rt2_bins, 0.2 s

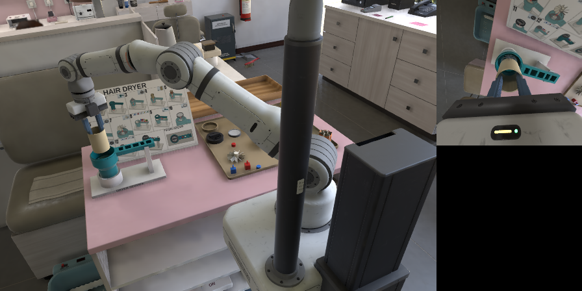R 574 482 225, -1 -1 -100, 36 -93 1, 30. Base. Camera -456 427 771, 78 -28 -56, -38 -92 -6

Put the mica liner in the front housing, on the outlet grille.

0 128 129 123 128 128 128 180 128 128 128
